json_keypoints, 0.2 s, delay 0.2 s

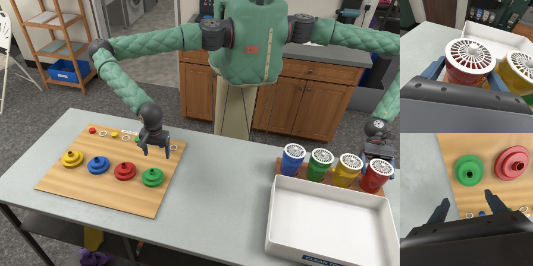R 619 -577 133, 0 1 -100, -36 -93 -1, 82. L 859 275 117, 85 -39 -34, -42 -91 0, 92. Base. Camera 1441 -554 987, -73 14 -67, 18 98 1
{"right": {"points": [619.3, -578.3, 252.7, 637.2, -529.7, 133.0, 600.8, -625.0, 132.3]}, "left": {"points": [756.2, 322.4, 157.8, 835.0, 224.2, 116.6, 882.1, 325.9, 116.8]}, "base": [0.0, 0.0, 0.000]}

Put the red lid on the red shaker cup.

{"right": {"points": [601.1, -674.3, 237.9, 617.9, -625.6, 118.1, 584.1, -721.8, 117.7]}, "left": {"points": [756.2, 322.6, 157.6, 835.0, 224.4, 116.7, 882.1, 326.0, 116.7]}, "base": [0.0, 0.1, 0.000]}
